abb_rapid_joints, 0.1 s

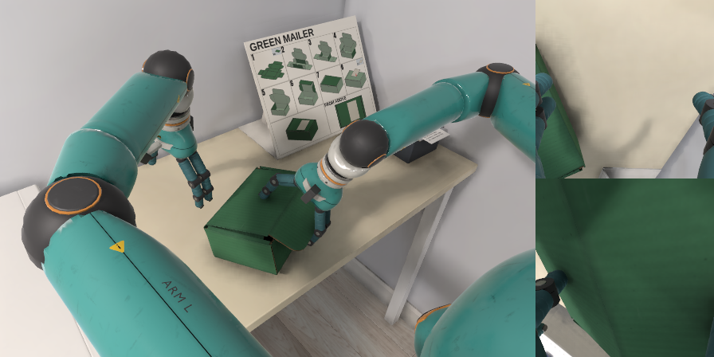R joints 100 61 -71 126 -120 73 76, 502 -65 76, 44 23 -87, -85 -22 -49, 100, tips 0 -61 145, 12 54 147, -12 58 146. L joints 119 40 -79 63 -90 82 63, 669 74 133, 20 -2 -98, 95 24 19, 126, tips 0 72 146, 12 -71 146, -12 -72 146. Torso joints 387. Base. Camera 108 308 617, 60 -49 -64, -62 -78 2
T_ROB_R: MoveAbsJ [99.8,61.0,-71.3,125.7,-120.1,73.1,75.7], vmax, fine, tool0;
T_ROB_R: g_MoveTo 99.7;
T_ROB_R: Set_thumb [0.0,-60.9,145.3];
T_ROB_R: Set_index [11.5,54.2,147.1];
T_ROB_R: Set_middle [-11.5,57.8,146.0];
T_ROB_L: MoveAbsJ [119.0,40.2,-79.2,62.6,-89.7,82.5,62.7], vmax, fine, tool0;
T_ROB_L: g_MoveTo 125.7;
T_ROB_L: Set_thumb [0.0,71.6,145.9];
T_ROB_L: Set_index [11.5,-71.0,146.3];
T_ROB_L: Set_middle [-11.5,-71.5,146.1];
Set_torso [386.8];
Set_base [0.0,0.0,0.0];

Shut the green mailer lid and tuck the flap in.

T_ROB_R: MoveAbsJ [96.9,62.5,-72.3,129.5,-127.5,70.8,79.5], vmax, fine, tool0;
T_ROB_R: g_MoveTo 81.1;
T_ROB_R: Set_thumb [0.0,-53.0,146.3];
T_ROB_R: Set_index [11.5,53.6,147.7];
T_ROB_R: Set_middle [-11.5,54.5,146.9];
T_ROB_L: MoveAbsJ [119.0,40.2,-79.2,62.6,-89.7,82.5,62.8], vmax, fine, tool0;
T_ROB_L: g_MoveTo 126.1;
T_ROB_L: Set_thumb [0.0,72.4,145.4];
T_ROB_L: Set_index [11.5,-71.1,146.2];
T_ROB_L: Set_middle [-11.5,-71.6,146.2];
